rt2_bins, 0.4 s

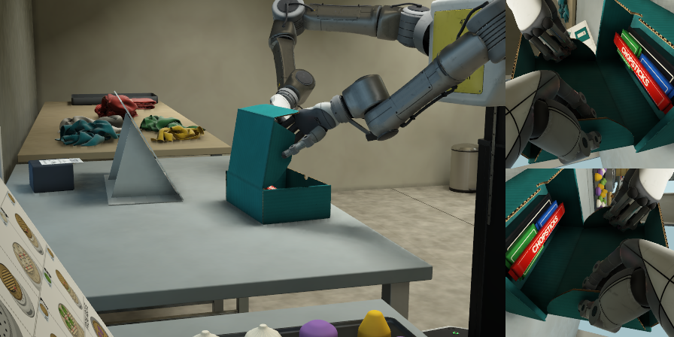R 662 -120 939, 78 -13 -61, 19 98 4, 0, tips 18 45 132, 24 60 134, 7 61 133, -11 72 130. L 667 100 940, 79 10 -61, -14 99 -3, 0, tips 18 -45 132, 24 -60 134, 7 -61 133, -12 -72 130. Base. Camera 1295 1507 1182, -36 -92 -18, -93 36 0

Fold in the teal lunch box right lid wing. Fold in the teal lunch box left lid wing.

0 116 127 115 126 84 130 255 128 129 128 128 127 128 128 127 128 128 127 128 116 129 115 128 84 127 255 128 128 128 128 129 128 128 129 128 128 129 128 128 128 128
